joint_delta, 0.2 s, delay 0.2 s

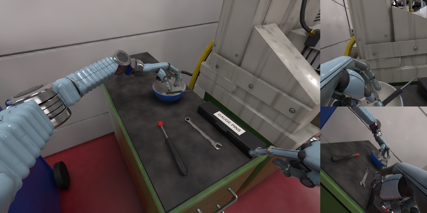R joints -4 69 21 139 86 -55 -14, 413 -201 110, 12 1 -99, 64 76 9, 0, tips 34 119 86, 32 167 127, 6 63 69, -9 58 63, -21 58 57. L joints 67 51 -46 54 120 -46 -26, 736 144 79, -15 -50 -86, -87 48 -13, 24, tips 16 -69 127, 26 -109 127, 7 -109 127, -9 -63 71, -21 -60 63. Torso joints 280. Camera 166 25 464, 72 22 -66, 30 -96 0

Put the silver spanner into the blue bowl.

Rt499500500i500500500m500499500r500500500l501500500 L570619389718380564711512t500506500i500494500m500494500r500500500l501500499
